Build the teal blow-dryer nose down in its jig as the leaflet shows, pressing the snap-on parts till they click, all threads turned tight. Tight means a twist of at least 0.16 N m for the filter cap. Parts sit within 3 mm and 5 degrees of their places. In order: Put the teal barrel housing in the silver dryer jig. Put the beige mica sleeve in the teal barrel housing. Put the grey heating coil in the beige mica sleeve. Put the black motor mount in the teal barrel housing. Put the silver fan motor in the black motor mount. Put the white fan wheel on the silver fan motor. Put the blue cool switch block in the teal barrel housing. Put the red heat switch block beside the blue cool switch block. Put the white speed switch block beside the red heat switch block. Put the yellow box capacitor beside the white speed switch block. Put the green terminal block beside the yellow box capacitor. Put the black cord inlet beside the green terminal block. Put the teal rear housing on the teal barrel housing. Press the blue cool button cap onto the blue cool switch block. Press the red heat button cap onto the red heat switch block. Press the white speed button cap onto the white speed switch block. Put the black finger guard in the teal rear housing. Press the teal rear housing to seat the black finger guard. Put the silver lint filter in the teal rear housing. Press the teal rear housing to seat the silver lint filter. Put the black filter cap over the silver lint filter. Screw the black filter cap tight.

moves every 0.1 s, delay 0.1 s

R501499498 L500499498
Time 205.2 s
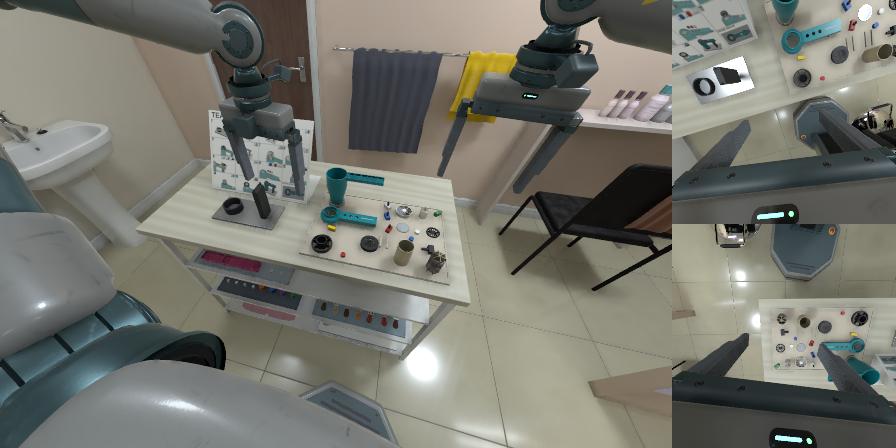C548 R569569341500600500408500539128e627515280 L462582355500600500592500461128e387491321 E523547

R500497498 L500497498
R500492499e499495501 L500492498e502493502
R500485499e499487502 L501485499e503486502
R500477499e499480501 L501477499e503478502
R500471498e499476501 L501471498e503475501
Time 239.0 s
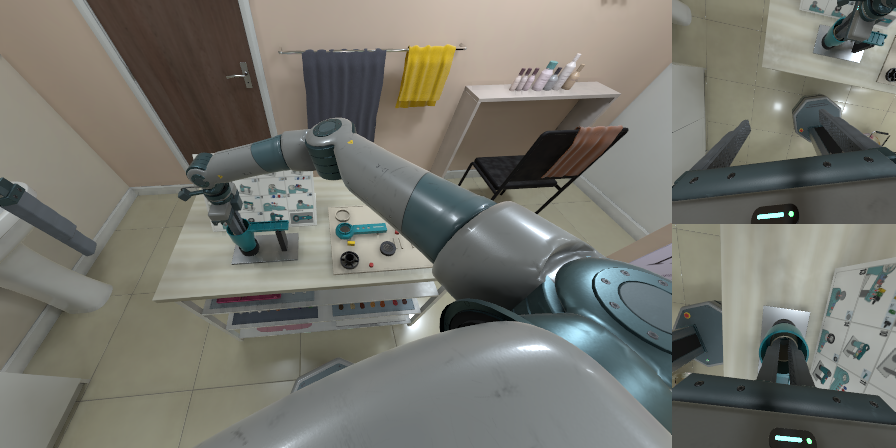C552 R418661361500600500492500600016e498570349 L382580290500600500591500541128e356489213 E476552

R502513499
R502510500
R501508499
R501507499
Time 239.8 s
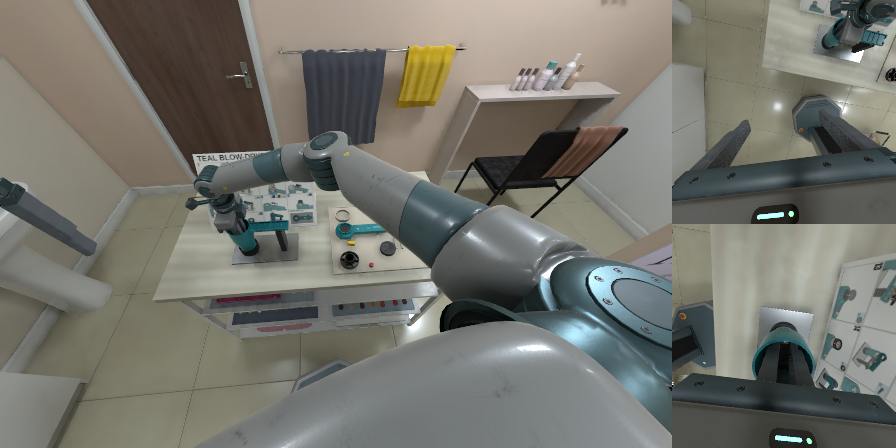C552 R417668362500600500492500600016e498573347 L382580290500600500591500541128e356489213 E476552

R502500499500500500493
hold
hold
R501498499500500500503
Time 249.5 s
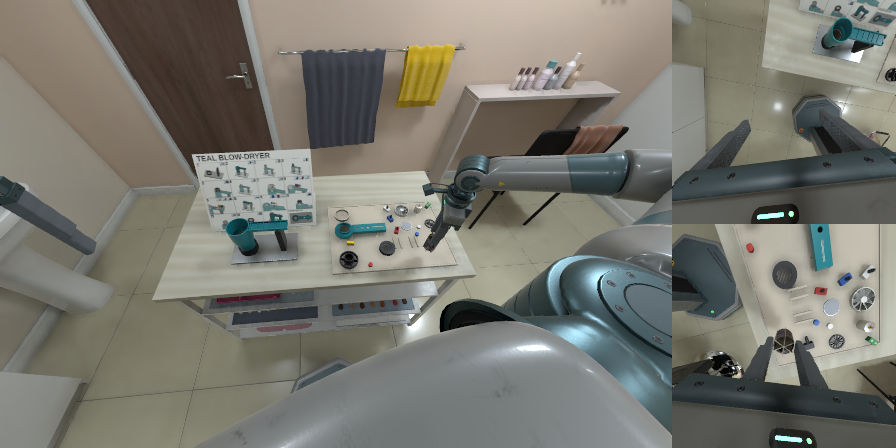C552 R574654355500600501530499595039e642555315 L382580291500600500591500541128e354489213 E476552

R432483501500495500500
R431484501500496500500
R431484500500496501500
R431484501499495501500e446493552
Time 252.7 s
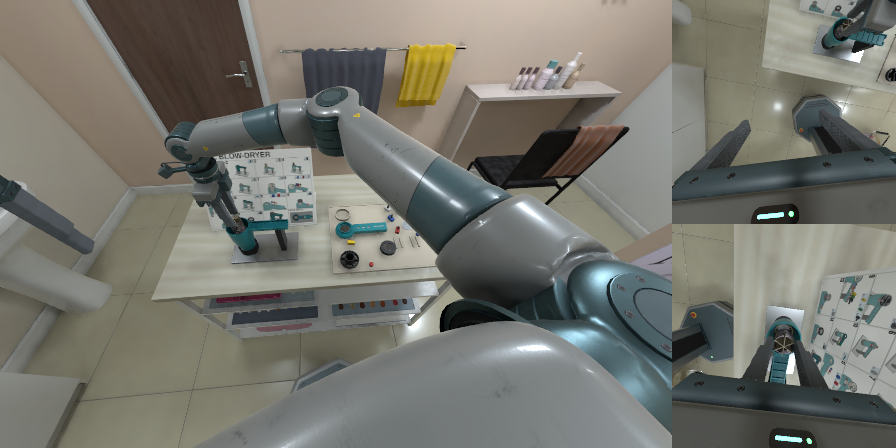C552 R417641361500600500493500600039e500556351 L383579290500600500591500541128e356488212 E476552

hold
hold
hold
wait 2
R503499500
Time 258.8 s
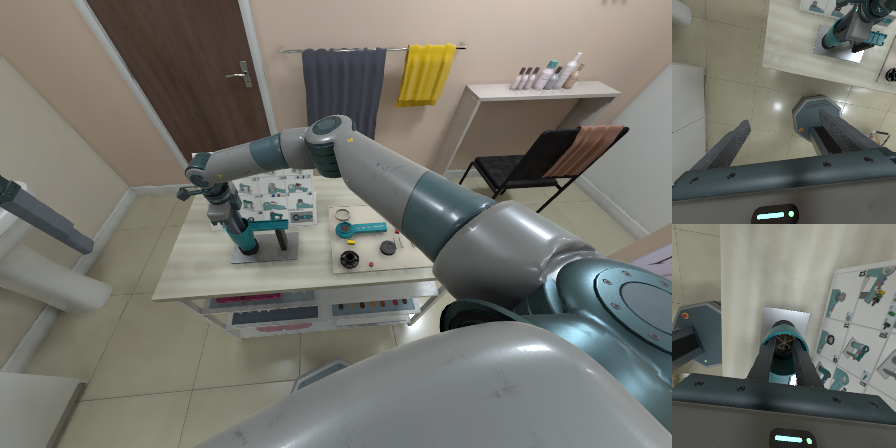C552 R417658361500600500492500600032e499566350 L382579290500600500591500541128e356488212 E476552

R502493499
R502485499
R501472500
R502462500
R504460499
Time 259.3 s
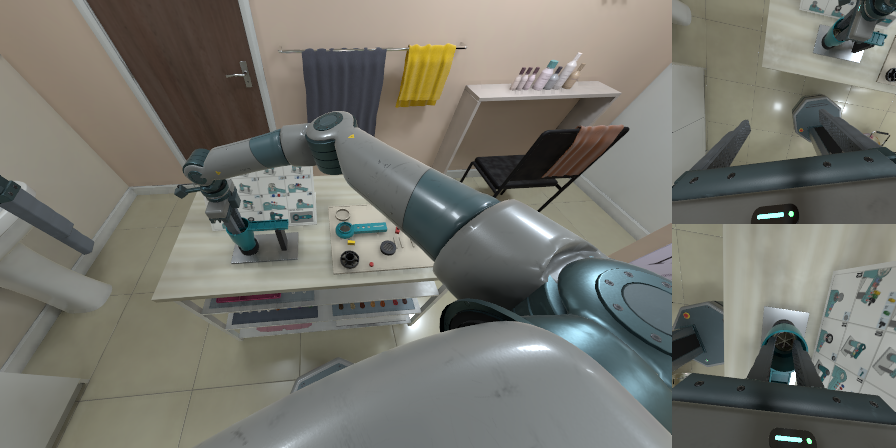C552 R417653361500600501492499600032e500562351 L383579290500600500591500541128e356488212 E476552

R510464498499500500518
R524474496
R540483495
R555492493
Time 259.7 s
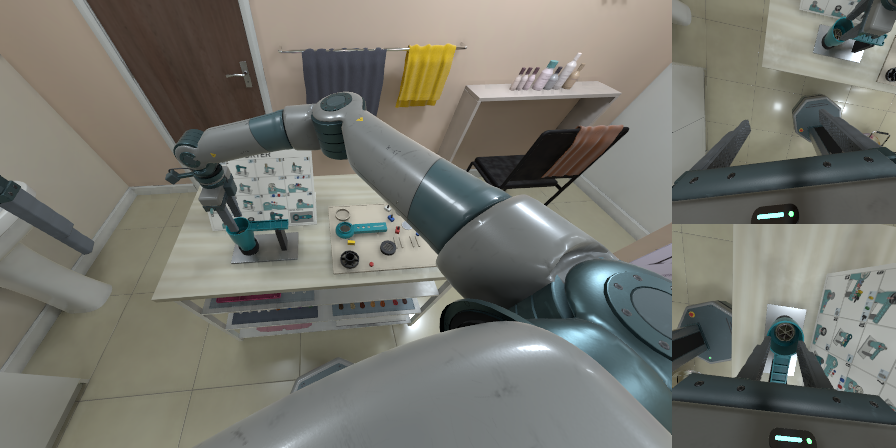C552 R421641361499600500492500600050e508555355 L383579290500600500591500541128e356488212 E476552

R563498492
R567502491500500499500
R567504490
R567506490
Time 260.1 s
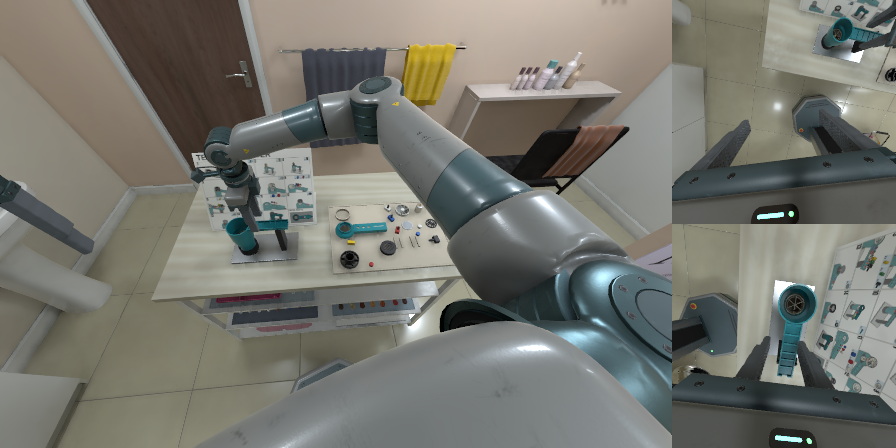C552 R442641358499600501492499600050e527552362 L382579290500600500591500541128e356488212 E476552

R566508490e557497510
R566513490
R565517491
R562523491
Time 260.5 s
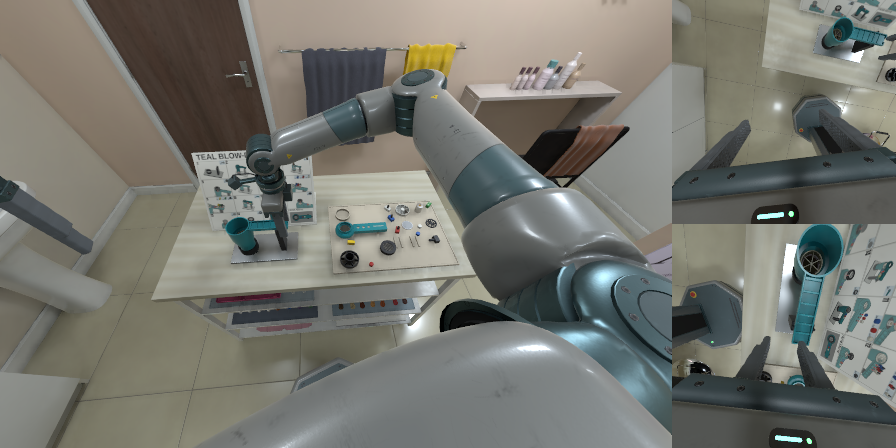C552 R464643355500600501492499600050e547552365 L382578290500600500591500541128e356488212 E476552

R560528491
R559531491
R558532491
R558532492
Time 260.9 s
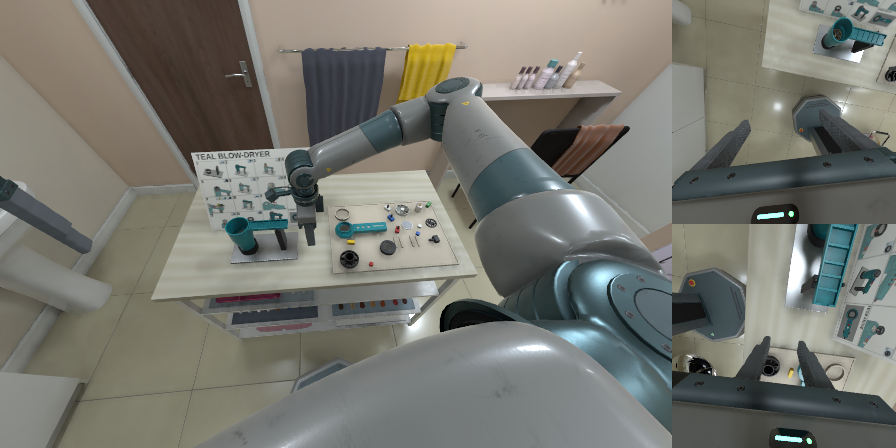C552 R484653352500600501492499600050e565557364 L382578290500600500591500541128e355488212 E476552

R557532491e546516490
R554530492e544513489
R548527493e538510489
R537521495
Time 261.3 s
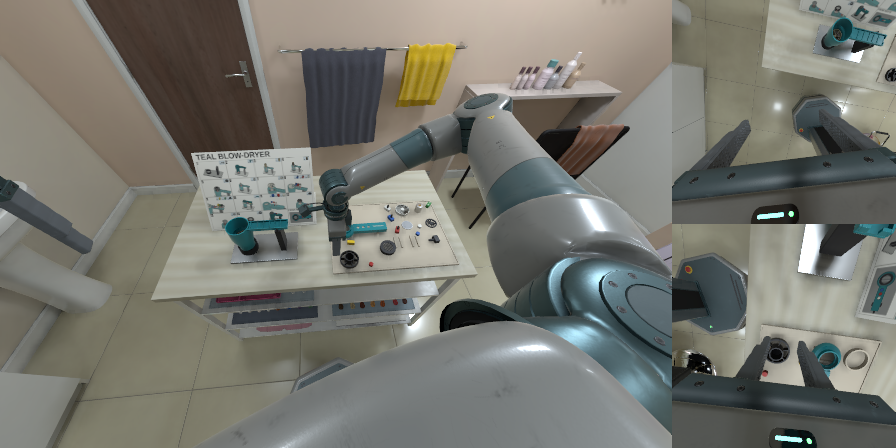C552 R503664350500600500492500600050e581562360 L382578290500600500591500541128e355488212 E476552

R525514496
hold
R505502498
hold
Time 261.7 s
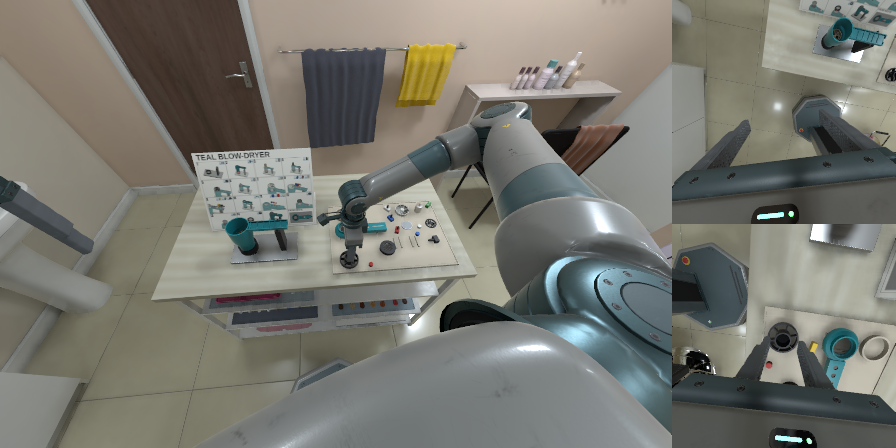C552 R510669349500600500492500600050e586564359 L382578290500600500591500541128e355488212 E476552

hold
R501499499
hold
hold
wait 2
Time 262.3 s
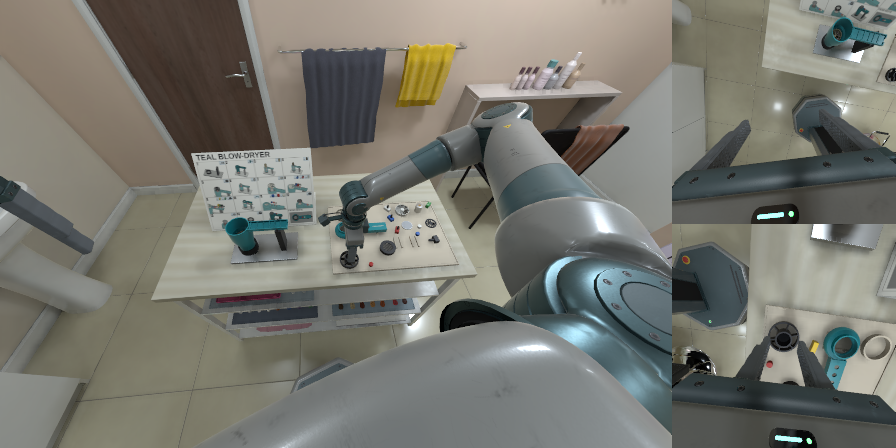C552 R511669349500600500492500600050e586564359 L382579290500600500591500541128e355488212 E476552

hold
hold
hold
R500500500
hold
hold
R500499499
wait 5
R501503499
R501508498
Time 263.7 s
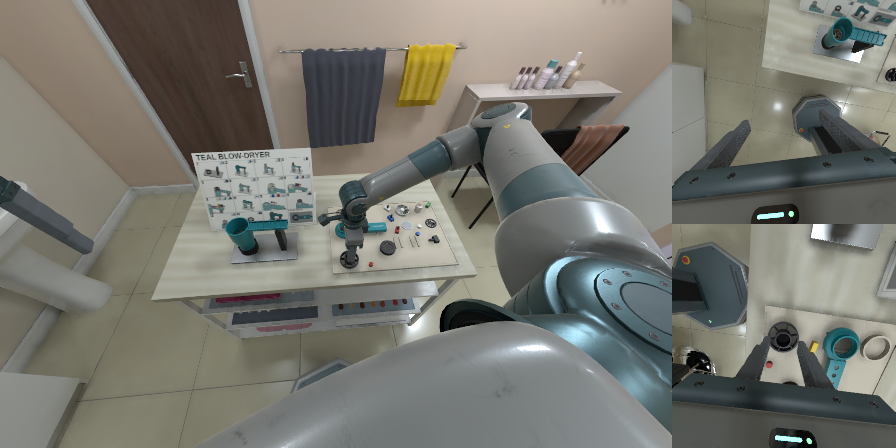C552 R511670349500600500492500600050e586564359 L382579290500600500591500541128e355488212 E476552

R501516498
R501521498
R500520499
R501516498
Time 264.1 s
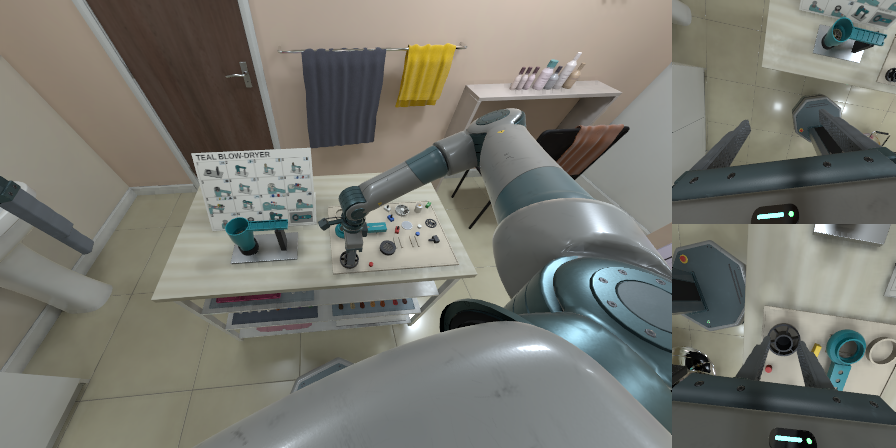C552 R511675349500600500492500600050e585567359 L382578290500600500591500541128e355488212 E476552

hold
R501504499
hold
hold
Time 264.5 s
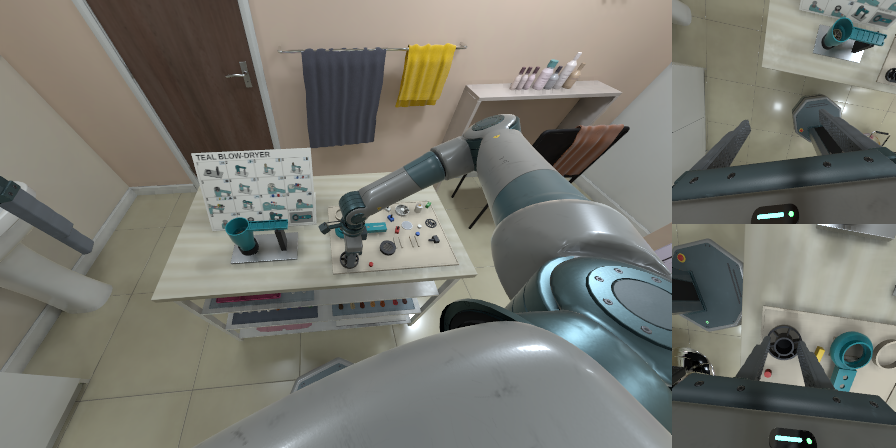C552 R511679349500600500492500600050e585570358 L382579290500600500591500541128e355488212 E476552

R500499499
R500499499500500501460
R500499499500500501460
R501499499500500500466
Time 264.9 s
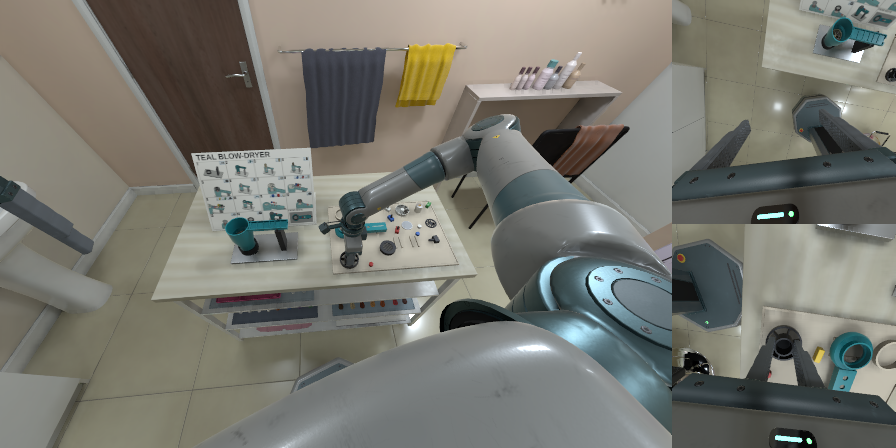C552 R511678349500600500492500600033e585570358 L382579290500600500591500541128e355488212 E476552

hold
hold
hold
R500493499
R500485499
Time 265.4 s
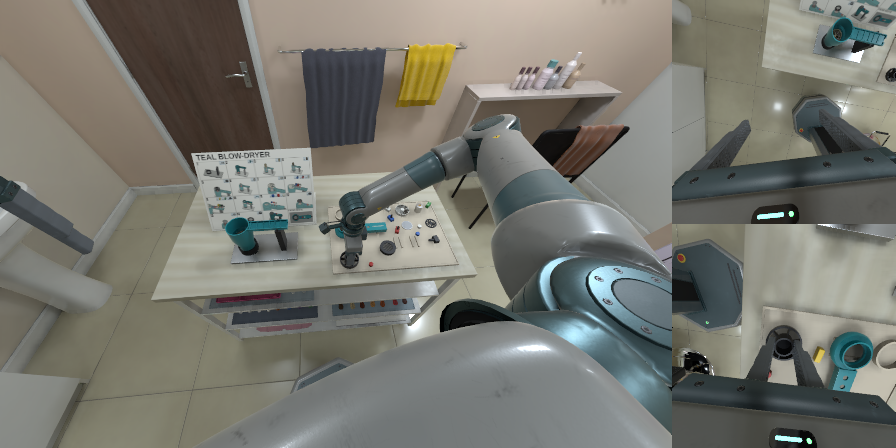C552 R511678349500600500492500600033e585570358 L382579290500600500591500541128e355488212 E476552

R497473500
R492464501e498479504
R478457503e485476508
R464455504e470474512
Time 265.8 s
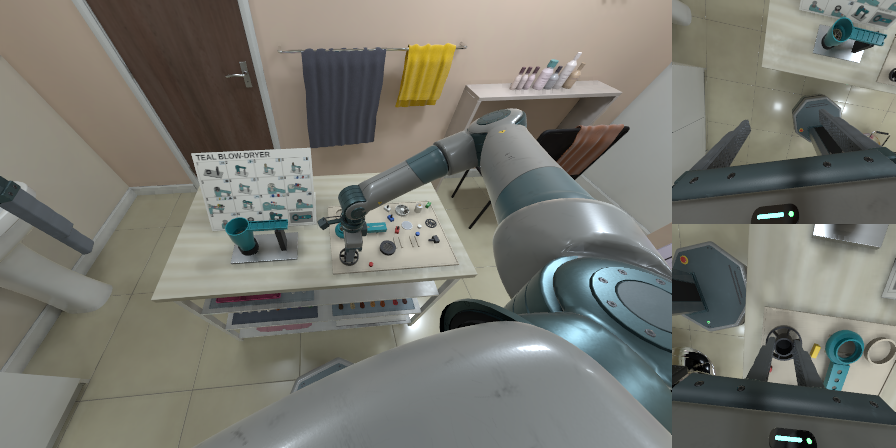C552 R509670349500600500492500600033e584564359 L382579290500600500591500541128e355488212 E476552

R452457505e457476514
R445458507
R443459507
R443459507
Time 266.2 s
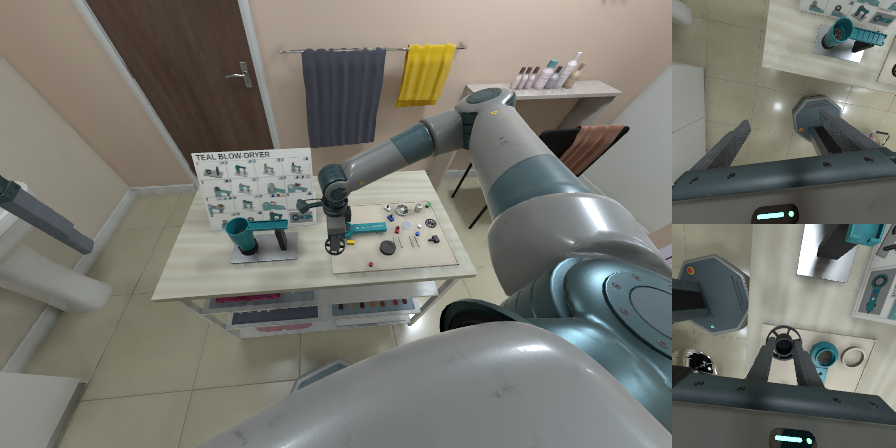C552 R493655351500600500492500600033e569556364 L382578290500600500591500541128e355488212 E476552

R442461506
R441464507500500501500
R438471507e444487501
R436477508e440490498 Le500496505
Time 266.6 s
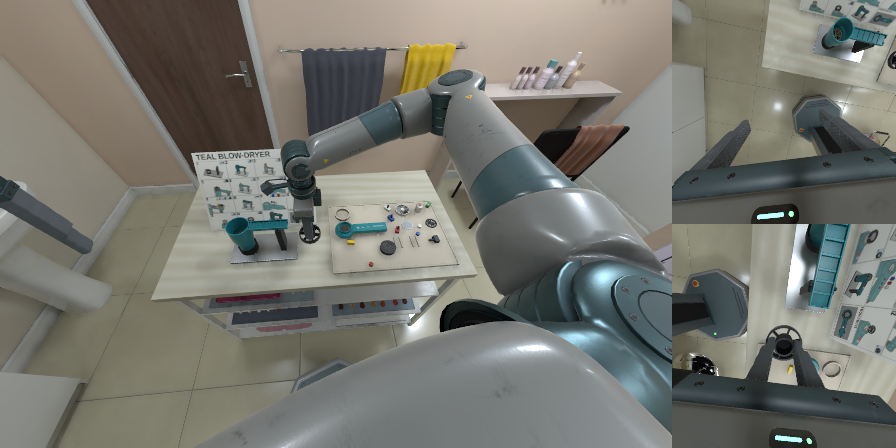C552 R473642354500600500492500600033e551550365 L382578290500600500591500541128e355488212 E476552

R434485508e437496495
R433491508e435501491 Le500504502
R432493509
R432494509
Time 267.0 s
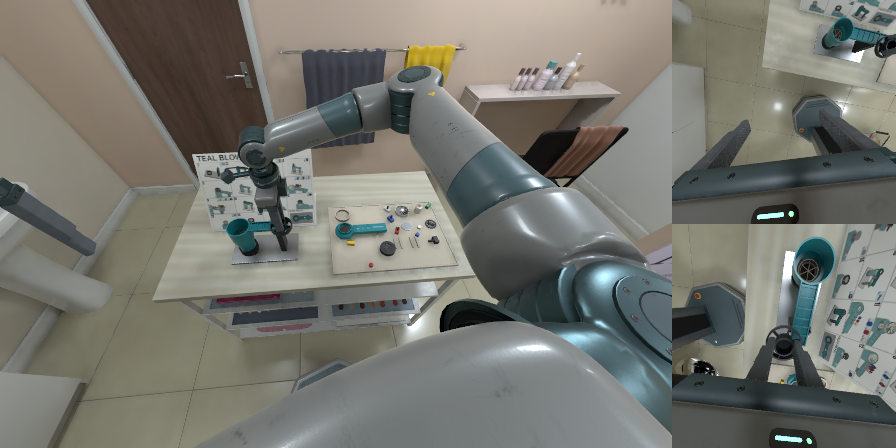C552 R450638357501600499492501600033e529550363 L382579290500600500591500541128e355489212 E476552

R434495509
R438498508
R447504507
R457508506
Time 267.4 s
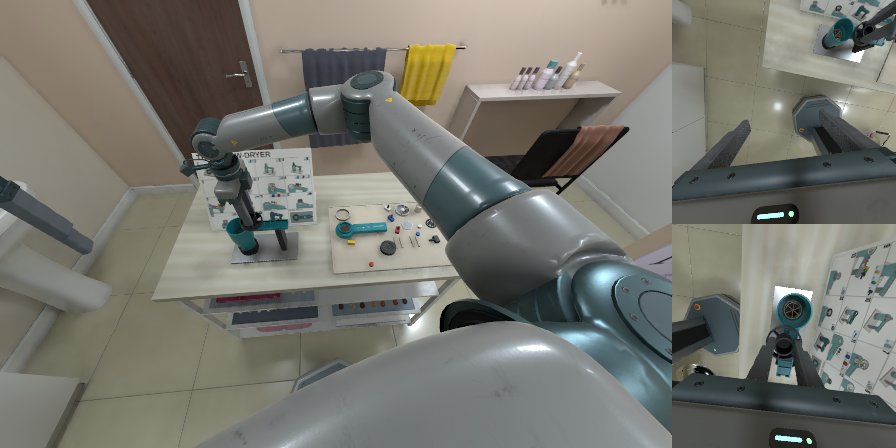C552 R427636360501600499492501600033e508552356 L382579290500600500591500541128e356488212 E476552

R473513504
R487514502
R498511502
hold
